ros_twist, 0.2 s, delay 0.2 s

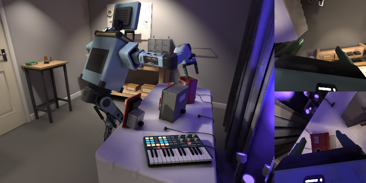R 357 -618 264, -5 -42 -91, -95 31 -9, 101. L 426 188 478, 0 0 -100, 0 100 0, 110. Base. Camera -883 -1192 597, 68 65 -36, 69 -72 1

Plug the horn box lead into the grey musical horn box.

right_twist: {linear: {x: -0.083, y: -0.143, z: -0.067}, angular: {x: -0.22, y: 0.19, z: -0.61}}
right_gripper: {position: 0.099}
left_twist: {linear: {x: 0.000, y: 0.000, z: 0.000}, angular: {x: 0.00, y: 0.00, z: 0.00}}
left_gripper: {position: 0.110}
cmd_vel: {linear: {x: 0.000, y: 0.000}, angular: {z: 0.00}}
